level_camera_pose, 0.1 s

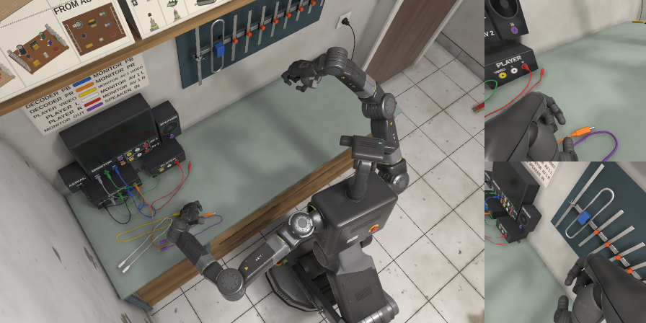R 257 1077 849, 0 100 0, -83 0 55, 8, tips 18 31 106, 18 64 108, 7 43 74, -10 40 66, -22 39 60. L -80 1574 518, 49 86 11, 22 1 -98, 12, tips 17 -26 106, 18 -63 108, 6 -44 74, -10 -41 66, -22 -39 59. Base. Camera 1604, 6 89 45, 100 -6 0
R564769462500600500417500555008t500500500i500500500m500500500r500500500l500500500 L480894379549586511522501402012t500500500i500500500m500500500r500500500l500500500 B500500500

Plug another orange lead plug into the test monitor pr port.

L480894379549586511522501402007t500496499i500501500m499500500
